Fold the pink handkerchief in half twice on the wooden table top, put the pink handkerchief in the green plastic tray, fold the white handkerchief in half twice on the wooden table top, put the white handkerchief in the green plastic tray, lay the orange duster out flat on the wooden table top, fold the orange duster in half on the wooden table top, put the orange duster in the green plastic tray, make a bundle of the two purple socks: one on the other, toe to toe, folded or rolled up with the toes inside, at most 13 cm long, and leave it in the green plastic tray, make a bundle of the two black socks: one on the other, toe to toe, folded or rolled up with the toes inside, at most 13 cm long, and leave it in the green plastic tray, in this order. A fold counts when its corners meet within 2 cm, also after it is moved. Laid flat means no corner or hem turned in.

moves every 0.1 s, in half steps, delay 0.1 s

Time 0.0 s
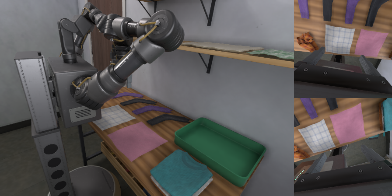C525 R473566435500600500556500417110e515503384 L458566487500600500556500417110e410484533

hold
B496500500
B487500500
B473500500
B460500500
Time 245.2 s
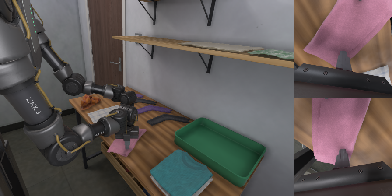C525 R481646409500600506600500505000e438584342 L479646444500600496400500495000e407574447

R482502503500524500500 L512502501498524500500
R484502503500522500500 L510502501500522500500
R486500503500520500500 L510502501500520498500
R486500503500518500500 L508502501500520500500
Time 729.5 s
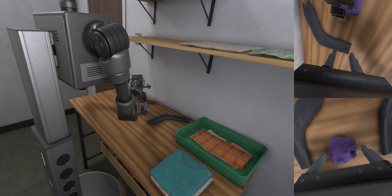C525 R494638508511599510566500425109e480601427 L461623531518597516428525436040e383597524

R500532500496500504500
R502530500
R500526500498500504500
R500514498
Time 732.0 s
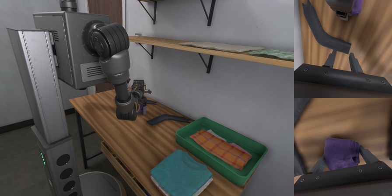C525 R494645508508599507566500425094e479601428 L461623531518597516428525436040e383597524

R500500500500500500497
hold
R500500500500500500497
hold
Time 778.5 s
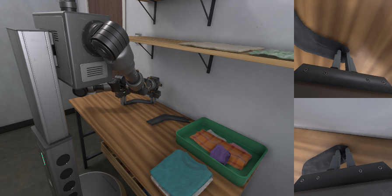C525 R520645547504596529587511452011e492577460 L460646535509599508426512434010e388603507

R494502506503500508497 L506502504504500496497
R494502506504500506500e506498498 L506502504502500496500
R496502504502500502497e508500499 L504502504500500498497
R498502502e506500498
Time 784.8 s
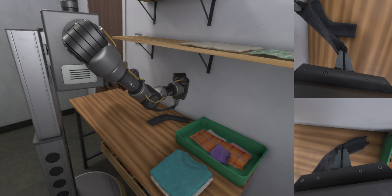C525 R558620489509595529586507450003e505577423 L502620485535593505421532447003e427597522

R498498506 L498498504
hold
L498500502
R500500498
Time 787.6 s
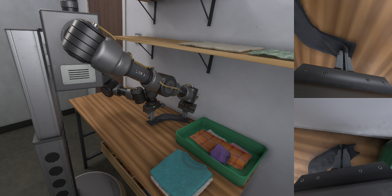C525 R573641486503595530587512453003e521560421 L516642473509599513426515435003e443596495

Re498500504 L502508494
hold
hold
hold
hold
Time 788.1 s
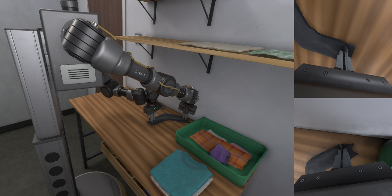C525 R574643485503595530587512453003e521559421 L516643472508599512426514435003e443596492

hold
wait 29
R506500496496500494510 L498502498498500502510
R510500495493500488523 L496502496498500502516
R510500493491500487500 L496500496498500502500
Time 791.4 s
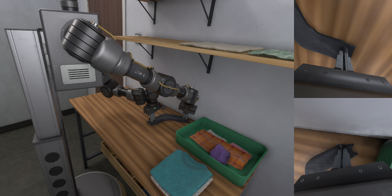C525 R575643484506596528588509453003e521560421 L516644472508599511426513434003e443596492

R510500495495500490533 L496498498498500502520
R512500493497500492500
R515500491498500494519 L496500498500500500500
R515500491498500498500 L498496496
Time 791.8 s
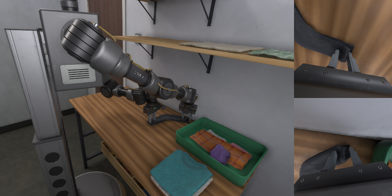C525 R578643483513596525588500453054e519563419 L515644472507599510426512434026e443596491

R514500493 L498492498
R508498497
hold
hold
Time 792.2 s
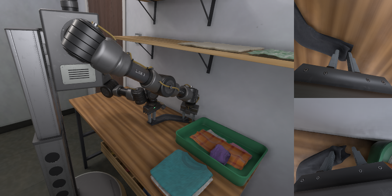C525 R580642482513596524588500453054e521561420 L515643472507599511426512434026e443596492

R500500498
hold
hold
L495484508500500494503
L489468515499500488504
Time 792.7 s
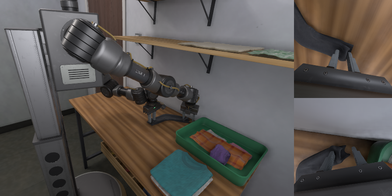C525 R580642482513596524588500453054e521561420 L515643471507599511426512434026e443596492

L483458523499502484500
L478458527499502482500e480506567
L470462534501504486500e479502573
L463468542503504490500e477498577
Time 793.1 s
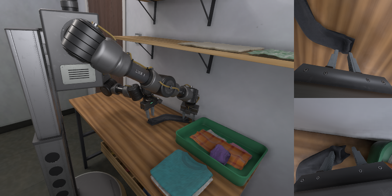C525 R580642482513596524588500453054e521561420 L512635475517598510427520435030e439597502

L455470551504506494500
L448472559505506492500
L440474566505506492500
L436478568506504492500
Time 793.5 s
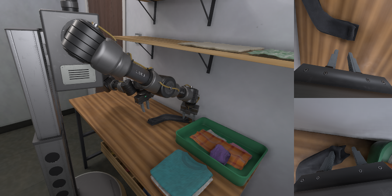C525 R580643482513596524588500453054e521561420 L504629485524596512426526438030e433596519

L435484570506504494500e441484582
R500500500 L438488568504504494500e435484574
L444492561502504494500e434486560
L448494555504504496500
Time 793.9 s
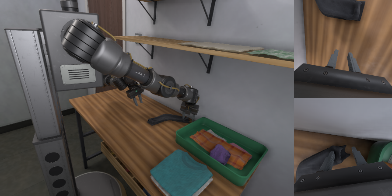C525 R580643482513596524588500453054e521561420 L489625501530594514425533442030e417593538

L455496547504504496500
L463498540
L478500525
L491500509
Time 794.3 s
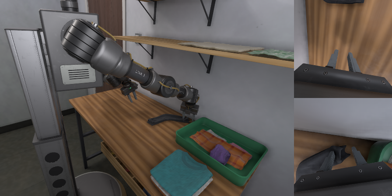C525 R580642482513596524588500453054e521561420 L481624509533593515425536444030e409591544

hold
hold
hold
R500500498
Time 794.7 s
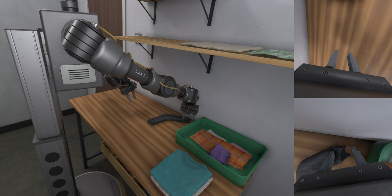C525 R580643482513596524588500453054e521561420 L480624510533593516425536444030e407591545

R500500496500502500500 B500500502
R502500494 L498500502 B500500505
R503500492 L496500504 B500500508
R503500490500502500500 L492500507500498498500 B500500510
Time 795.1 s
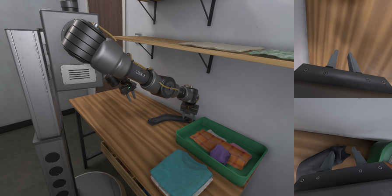C525 R580643482513596524588500453054e520562420 L479624511532593516425536444030e406591545

R503500484 L492500507 B500500512
R507498480500504500500 L492500505500498500500 B500500514
R510498475500504500500 L494498504500498500500 B500500516
R512500467500506500500 L496498504500496500500 B500500518
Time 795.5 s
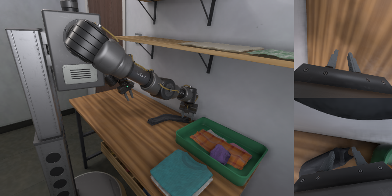C525 R578642485513596524589500454054e521564421 L475624515532593518428536440030e400590545

R512502463500506500500 L496500504 B500500520
R513500461500506500500 L494500504 B500500521
R515500455500508500500 L494500504 B500500522
R515500451500508500500 L496500504500498500500 B500500523
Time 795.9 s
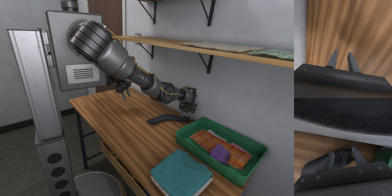C525 R578642488512596525590500456054e521569421 L468624519531593520433536435030e393590545

R517500447500508500500 L496500502 B500500524
R518500445500508500500 B500500525
R522500443500510500500 L496500500 B500500525
R520500443500510500500 B500500525
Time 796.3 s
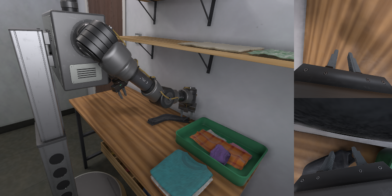C525 R577643489512596525590500456054e521575421 L461624523529593522438536430030e384590544

R520500443500510500500 B500500524
R520500441500510500500 B500500524
R522500441500510500500 L502500500 B500500523
R520500443500510500500 B500500522
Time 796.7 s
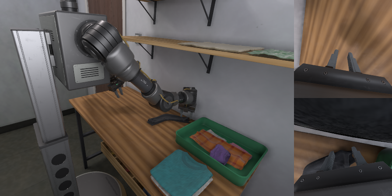C525 R577642489512596525590500456054e521580421 L453624527527593524444536426030e375589542

R520502445500510500500 L504500498 B500500521
R517500449500508500500e504512468 B500500520
R517500451500508500500 L504498498500502500500 B500500517
R517498451500508500500 L506498498 B500500515
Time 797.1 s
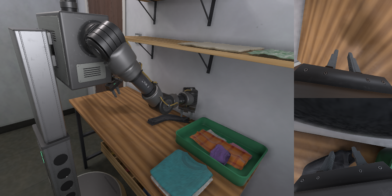C525 R577642488512596525590500456054e521583421 L448624529526593526448536422030e368590540

R515500455500508500500 L508500497 B500500514
R514500463500506500500 L508500497502502500500 B500500512
R512500469500506500500 L506500498 B500500509
R508502470 L508500499500502500500 B500500506
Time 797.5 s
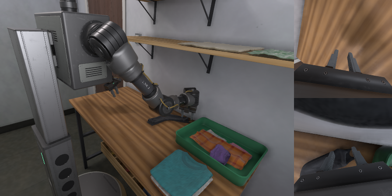C525 R578642486513596525589500455054e522585420 L446624530525593527450536422030e365590538

R508500474500504500500 L508500497 B500500504
R507500482500504500500 L508500495500502500500
R505500486 L508500497500504500500
R503500490 L506500498
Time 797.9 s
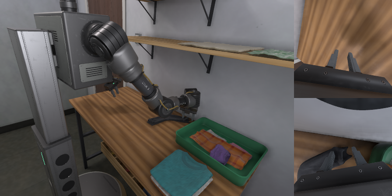C525 R579643483513596525588500453054e521587419 L446624530525593527450536422030e365591537

R503500492
R502500496498502500500 L502500498
R500500498
R500498500500500500500
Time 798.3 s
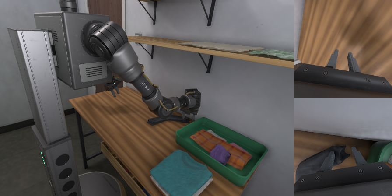C525 R580643482513596524588500452054e521587418 L447624529526593526449536422030e366591536

hold
R500500500
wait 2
R500504498502500506500
R500510498505500510500
